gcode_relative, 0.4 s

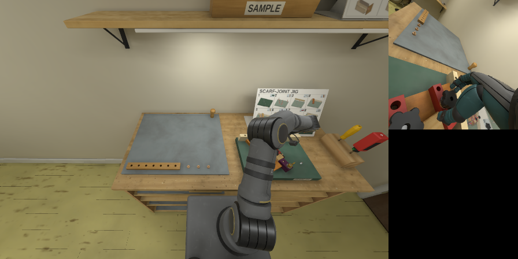R 447 -227 965, -2 0 -100, 61 79 -1, 52, tips 13 7 104, 20 72 105, 5 72 105. Base. Head 0 49. Camera 18 158 1544, 66 0 -75, 0 -100 0

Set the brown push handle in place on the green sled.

G91 G1 X-0.1 Y0.0 Z48.0 A0.0 B0.0 C0.0 S52.5
